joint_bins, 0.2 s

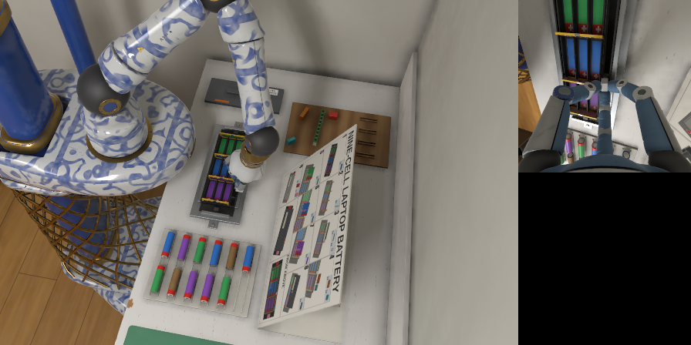R joints -33 48 -45 127 56 49 -28, 353 5 40, -25 15 -96, 86 -43 -29, 6, tips 0 -13 146, 11 6 146, -6 4 146. Torso joints 572. Base. Camera 506 -697 1213, -8 53 -85, 99 17 2

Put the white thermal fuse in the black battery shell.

108 125 121 139 136 108 134 0 128 128 128 128 128 128 128 128 128 128 128 128 128
